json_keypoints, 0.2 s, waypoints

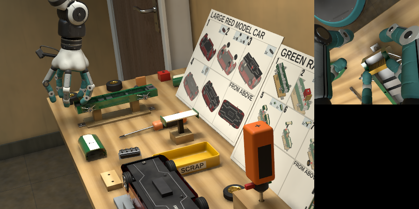R 386 260 97, -21 -4 -98, 96 19 -22, 72, tips 0 -45 147, 42 -14 147, 25 36 146, -25 36 146, -42 -14 147. Base. Camera 491 -1191 628, 10 92 -38, 98 -15 -11
{"arm": {"points": [411.3, 264.2, 214.3, 341.8, 250.9, 107.0, 430.0, 268.5, 87.2], "thumb": [0.0, -44.6, 146.9], "index": [42.1, -13.7, 146.7], "middle": [25.1, 36.1, 146.4], "ring": [-24.6, 35.8, 146.4], "little": [-42.2, -13.8, 146.7]}, "base": [0.0, 0.0, 0.000]}

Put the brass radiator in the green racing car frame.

{"arm": {"points": [409.2, 264.2, 215.3, 337.6, 250.5, 108.5, 430.0, 269.0, 87.7], "thumb": [0.0, -47.8, 146.9], "index": [45.3, -14.6, 146.8], "middle": [25.0, 39.4, 145.4], "ring": [-25.0, 40.1, 145.4], "little": [-45.4, -14.7, 146.8]}}
